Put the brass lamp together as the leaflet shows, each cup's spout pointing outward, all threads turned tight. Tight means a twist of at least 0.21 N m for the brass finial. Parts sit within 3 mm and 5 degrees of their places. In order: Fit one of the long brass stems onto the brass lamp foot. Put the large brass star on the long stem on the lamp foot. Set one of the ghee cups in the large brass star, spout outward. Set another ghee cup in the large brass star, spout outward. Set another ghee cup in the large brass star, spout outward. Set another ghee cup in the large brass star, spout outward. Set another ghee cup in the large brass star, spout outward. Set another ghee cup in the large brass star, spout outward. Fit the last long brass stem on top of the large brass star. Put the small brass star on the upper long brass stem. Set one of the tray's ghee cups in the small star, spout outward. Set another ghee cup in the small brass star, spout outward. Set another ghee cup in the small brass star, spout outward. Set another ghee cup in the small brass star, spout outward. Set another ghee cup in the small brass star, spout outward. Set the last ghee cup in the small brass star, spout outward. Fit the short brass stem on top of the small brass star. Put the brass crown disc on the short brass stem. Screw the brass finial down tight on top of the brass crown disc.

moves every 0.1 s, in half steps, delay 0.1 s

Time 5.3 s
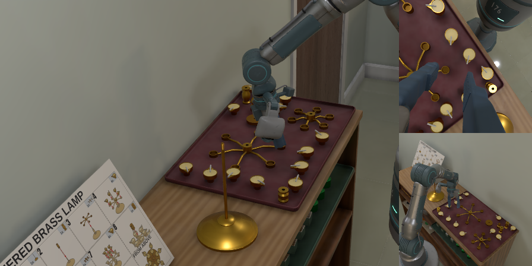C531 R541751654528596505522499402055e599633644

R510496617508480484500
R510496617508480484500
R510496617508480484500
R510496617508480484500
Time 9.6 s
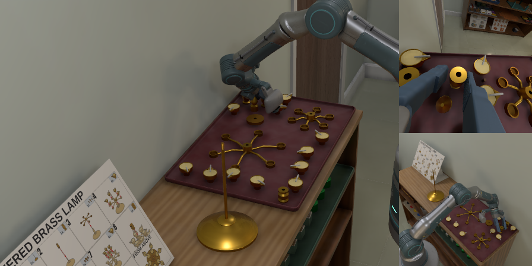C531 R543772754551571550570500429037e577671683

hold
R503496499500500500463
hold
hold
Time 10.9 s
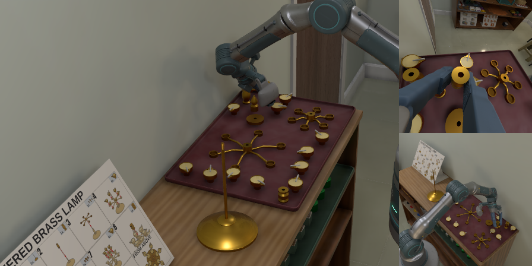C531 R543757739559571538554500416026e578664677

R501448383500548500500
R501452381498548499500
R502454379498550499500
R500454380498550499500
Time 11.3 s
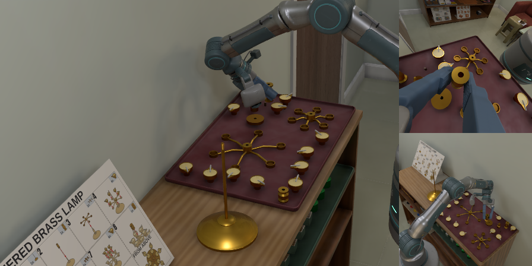C531 R543748716568571517524500403026e578661671

R498454378498550499500
R498454380498548499500
R496454379498548499500
R491454379498550499500
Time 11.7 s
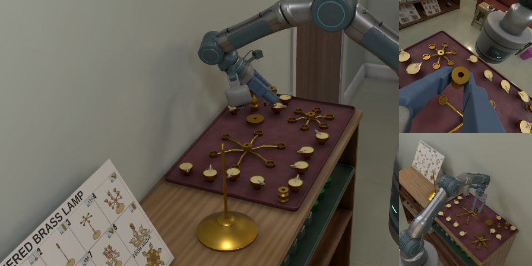C531 R542740692570571494491500400026e579657666

R487454380498550499500
R482452382498550499500
R477452383498550499500
R473452383498550499500
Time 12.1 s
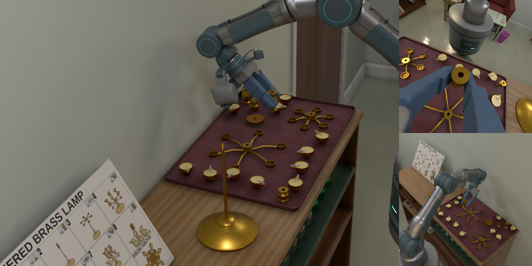C531 R538731668564571470458500409026e581652661

R468454384498552499500
R463454386497552501500
R458454388497550501500
R456452390499550502500
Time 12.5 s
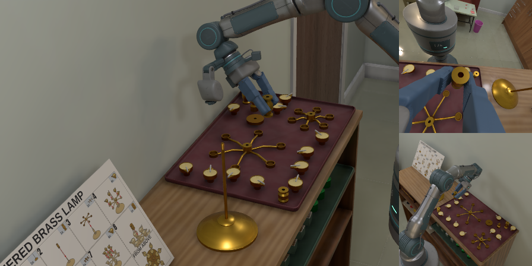C531 R529722643548571448426500432026e585646656

R453452391500550500500
R450452394497550501500
R445454396497548501500
R444454398497548501500
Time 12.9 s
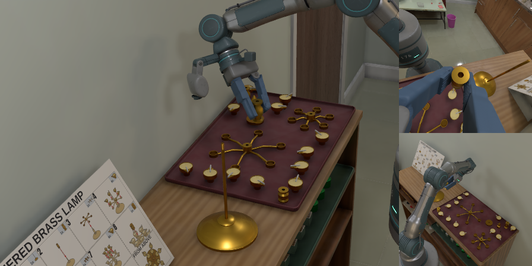C531 R519714624530571436410500457026e589641649

R442452397499550502500
R442454397499550502500
R443454400497550501500
R443458400497550501500
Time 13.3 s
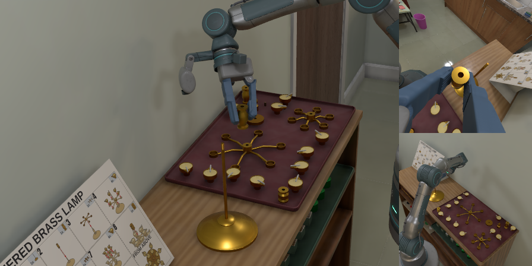C531 R507706604507571430401500490026e594637642

R443464402497550501500
R446472405499546502500
R459490427500536500500
R472504454499524502500
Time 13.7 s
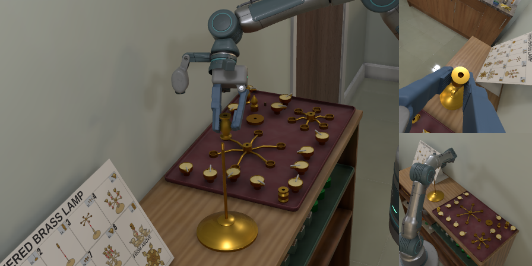C531 R495702584485571432402500522026e598634635

R486506480497514501500
hold
hold
hold
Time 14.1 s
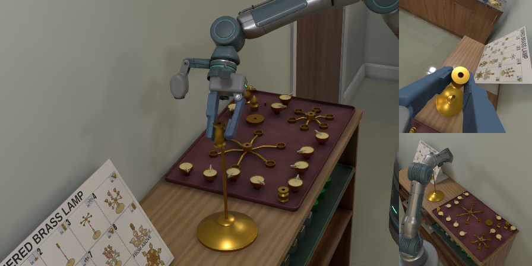C531 R494703583482571432403500526026e598634634

hold
hold
R503496503
hold
R503496503
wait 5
R506500517503500499500
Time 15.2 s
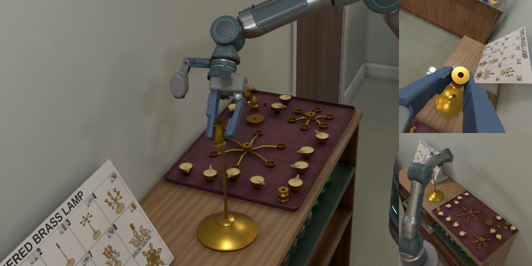C531 R494703583482571432403500526026e598634634

R510504529504500500500
R510506536504500500500
R510504529
R506502519503500499500
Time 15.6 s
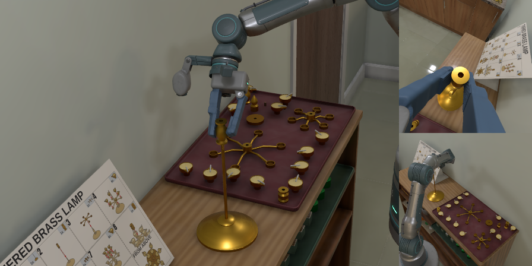C531 R496704589482572433403500526026e599633635

hold
hold
hold
hold
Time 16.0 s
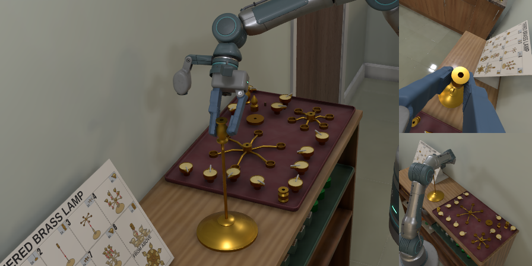C531 R496705590482573434403500526026e599633636

R502500501
R502504501
R502508501
R504508501
R504508501
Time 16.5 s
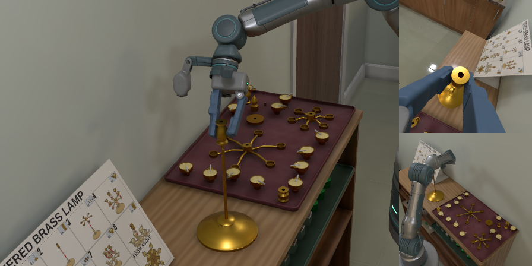C531 R495707589482573434403500526026e599633636

R504506501
hold
hold
hold
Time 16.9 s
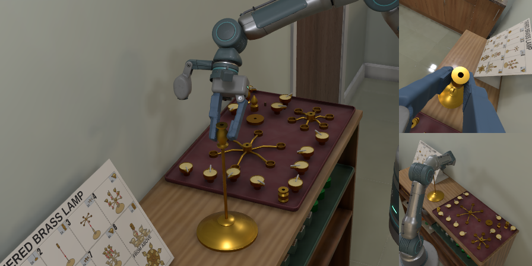C531 R496708589482573434403500526026e598634636

R502524501
R501556503
R501584503
R501592503
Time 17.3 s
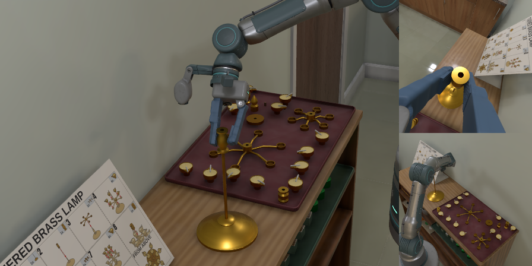C531 R495718590482573434403500526026e595636636

R504598501
R504598501
R503598503
R503598503
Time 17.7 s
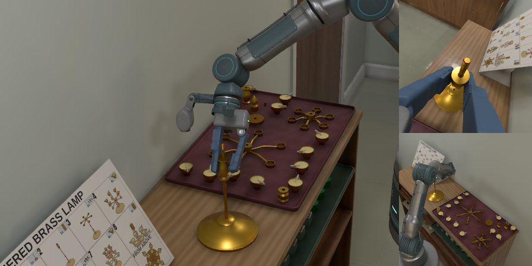C531 R495736589482573434403500526026e588642635

R501596503
R501590503
R503572503
R503550503
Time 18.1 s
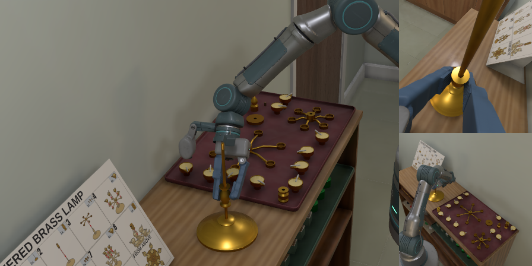C531 R495756589482573434403500526026e580649635

R503530503
R501518503
R501506503
hold
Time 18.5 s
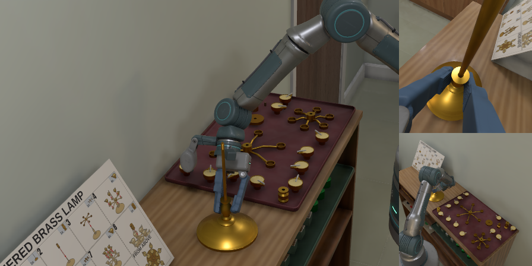C531 R496763589482573434403500526026e578652635

hold
R502496501500500500500
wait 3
R502498501500500500513
hold
hold
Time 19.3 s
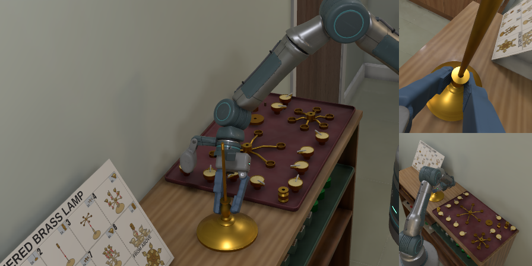C531 R495763589483573434403500526037e578652635

hold
hold
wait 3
R504480518501500503500
R507464539
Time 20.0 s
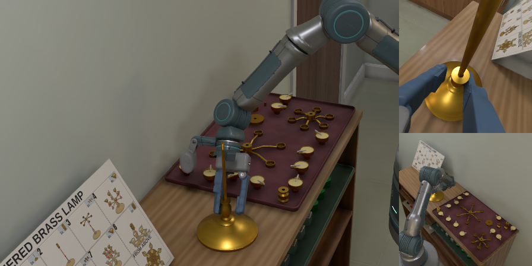C531 R495762590482573434403500526040e578651635

R513454562499502502500
R519462580500504500500
R520472595500506500500
R521482599500506500500
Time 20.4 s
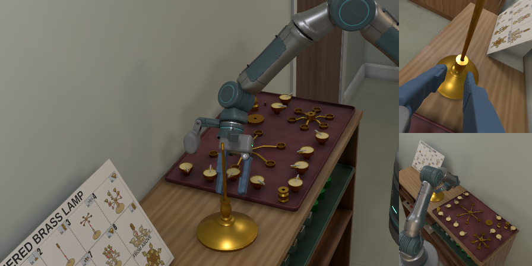C531 R499754606480573434404499529039e584645643

R521490604498508499500
R521496606500508500500
R522498608500508500500
R522500608500510500500
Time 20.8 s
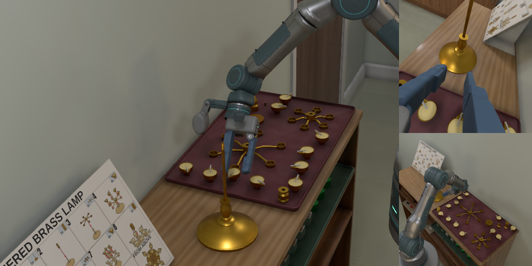C531 R503753627476572435406499534039e588643653

R521502610500510500500
R523502611500510500500
R523504611500510500500
R521504610500510500500
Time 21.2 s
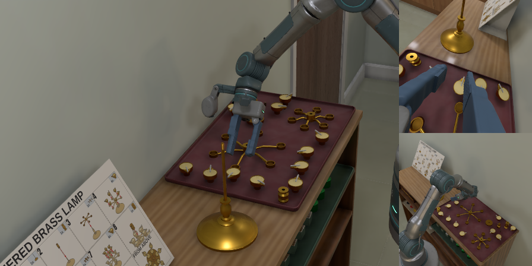C531 R508754653470571437409499542039e591644664

R521506610500510500500
R521510610500510500500
R521516606500510500500
R518522594500508500500
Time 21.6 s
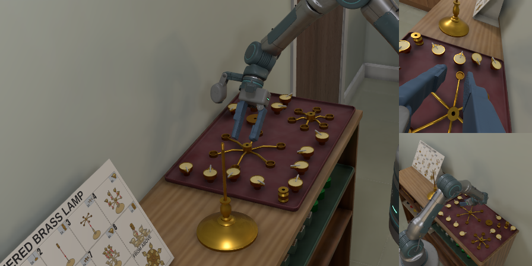C531 R512757676466571438412499548039e593647676

R515526569500506500500
R510526542502504501500
R505516517
hold
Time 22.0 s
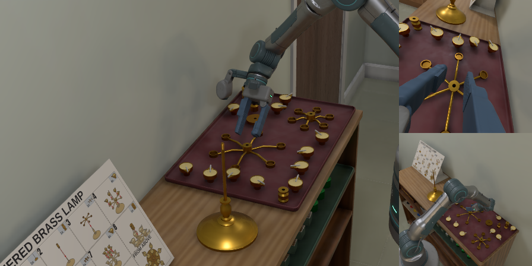C531 R513762684464571439413499550039e593651682

hold
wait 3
R501498496
hold
R501496496
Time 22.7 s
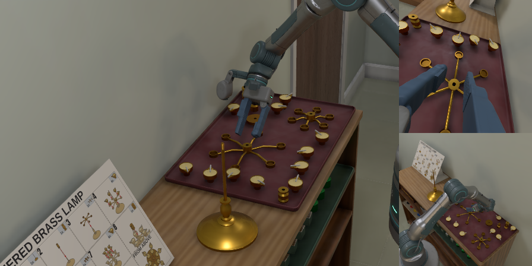C531 R513762684464571439413499550039e593651682

hold
hold
hold
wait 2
R501514496498502499500
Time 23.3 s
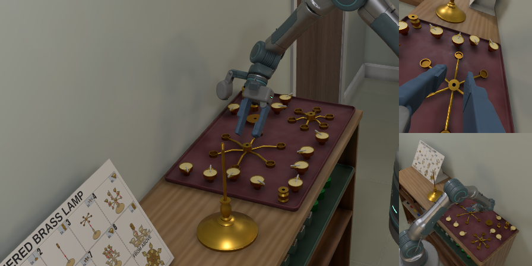C531 R513762683464571439413499550039e593651682

R502530494
R504544495
R504546495
R507538494500502500500
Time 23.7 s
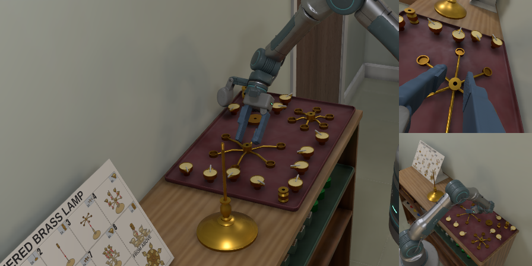C531 R513770683464570439414500551039e590655684

R508524495
R506508496
hold
R503500497
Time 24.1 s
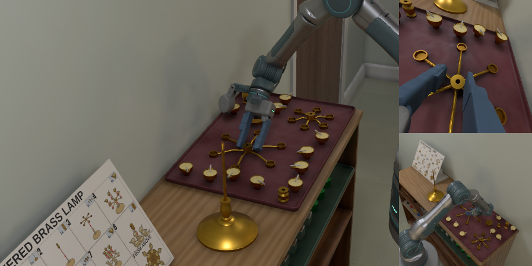C531 R514773683463570439414500551039e589656685

R503500497500500500461
hold
hold
hold
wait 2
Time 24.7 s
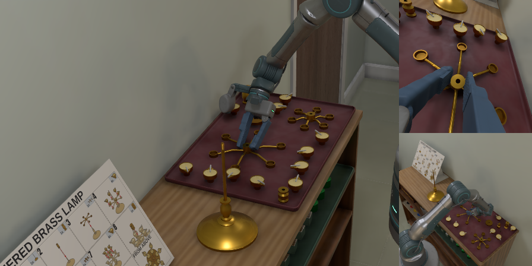C531 R514773683463570439414499552027e589656685

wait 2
R503470492
R500438487
R495408473
R493398457
R487402438
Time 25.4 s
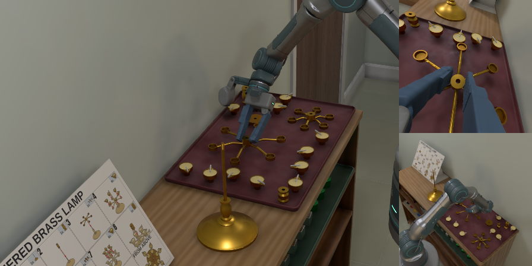C531 R513761679463571439414500552027e594647678

R483410425
R482420416498500499500
R481426412
R482432406
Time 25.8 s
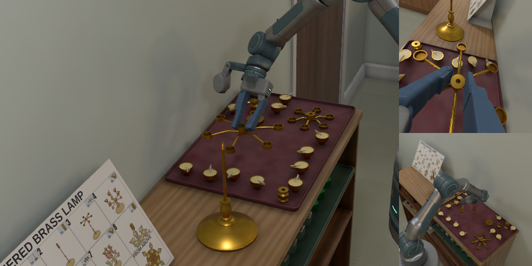C531 R509742662463571440415500552027e599638666

R480436403
R479438402500500500500
R479438402
R479438402497502501500
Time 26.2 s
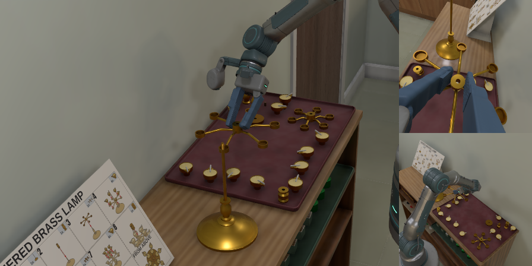C531 R505732644463571440415500552027e603632655

R480438403
R480440403
R480440403500500500500
R480442403
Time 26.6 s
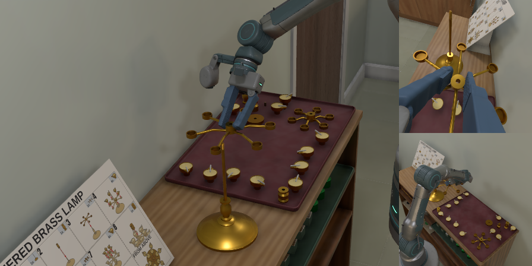C531 R500720624463571440415500553027e607629646

R480438403
R480440403497502501500
R479444402
R480450403
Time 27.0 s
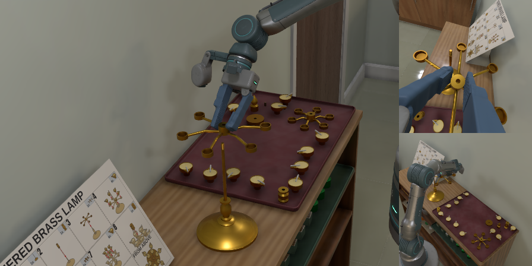C531 R495709604462571440416500554027e608628639

R481458408
R486478429
R492498452
R497504480
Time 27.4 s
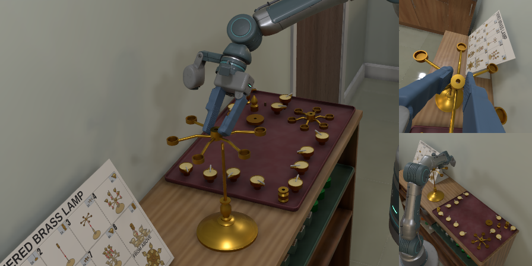C531 R491704586462571441416500554027e606629633

hold
hold
hold
hold
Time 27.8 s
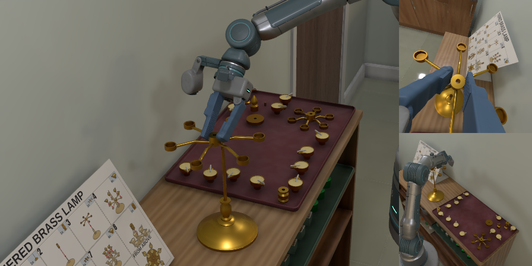C531 R490704586462570440416500554027e605629633

hold
R503496503
R504494506
hold
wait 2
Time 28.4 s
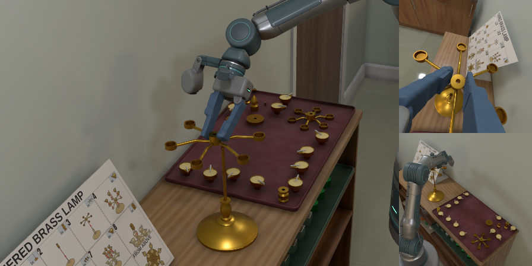C531 R490704586462571440416500554027e606629633

hold
hold
R504496501
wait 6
R511498510500502500500
R520500520500504500500
R525500524500504500500
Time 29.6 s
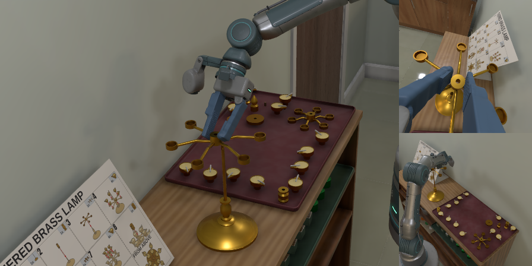C531 R492705588461570441417500555027e607628634

R522500521502504501500
R514500514
hold
hold
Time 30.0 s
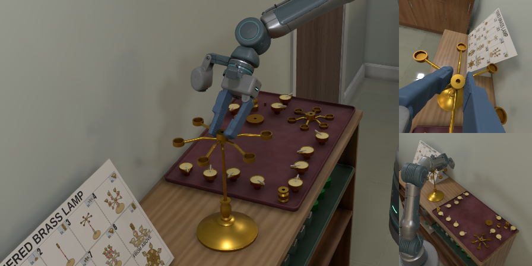C531 R495705590460571442418499557027e610627634

hold
R502496501
R502500501
R502504501
R502508501
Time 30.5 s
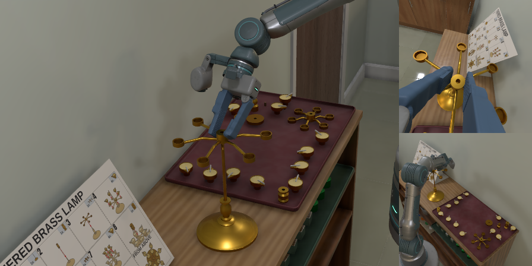C531 R495706590460571442418499557027e610627634

R503506503
R503506503
R503502503
R504500501
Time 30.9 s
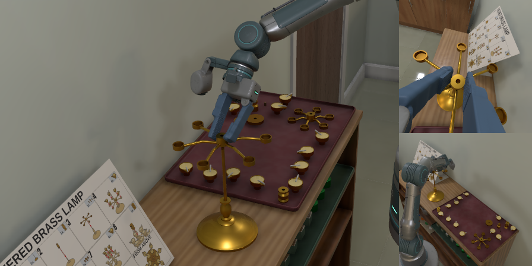C531 R495708590460571442418499557027e609627634

hold
hold
hold
R502522501
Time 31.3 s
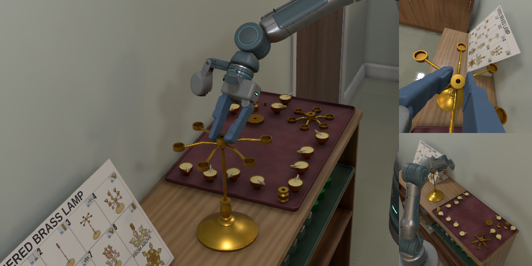C531 R495708590460571442418499557027e609627634

R502550501
R502576501
R503584503
R503590503
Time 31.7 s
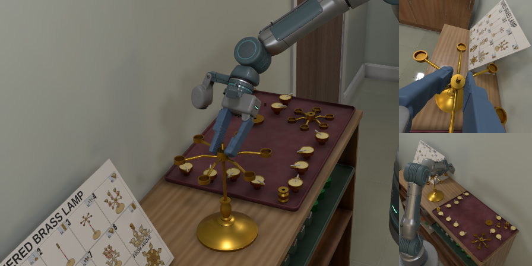C531 R495722590460571442417499556027e604630634

R503592503
R503588503
R504580501
R504562501
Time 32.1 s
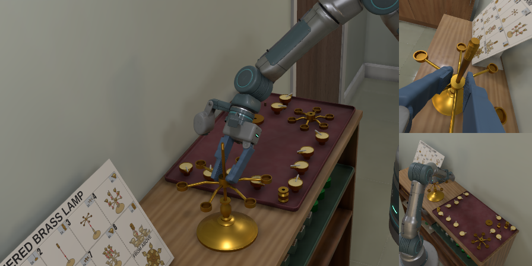C531 R495741590460571442418499557027e595636633

R504542501
R503524503
R503512503
R504504501
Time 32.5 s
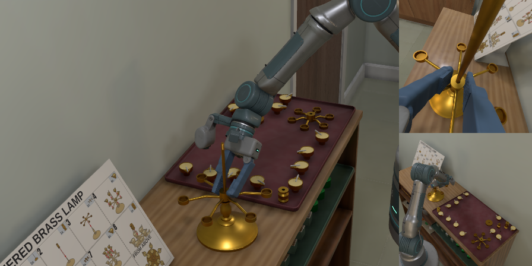C531 R495749590460571442418499557027e591639633

hold
hold
R504496501
R504498501500500500511
hold
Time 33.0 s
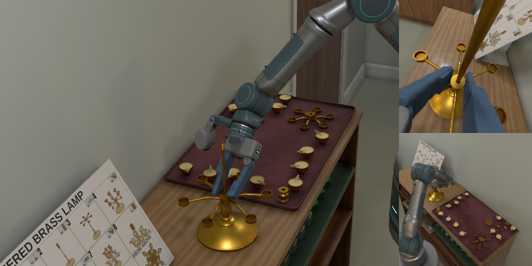C531 R495749590460571442418499557027e591639633

hold
hold
hold
hold
R509480516
